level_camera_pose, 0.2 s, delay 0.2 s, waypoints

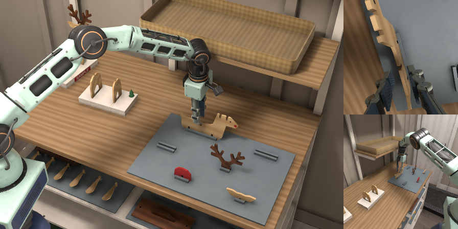R 97 1167 1308, 5 99 9, -45 10 -89, 28. Base. Camera 2085, 0 67 75, 100 0 0
R524792577505599509455510411028 B500500500

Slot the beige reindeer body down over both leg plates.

R524800577505599509456510411028
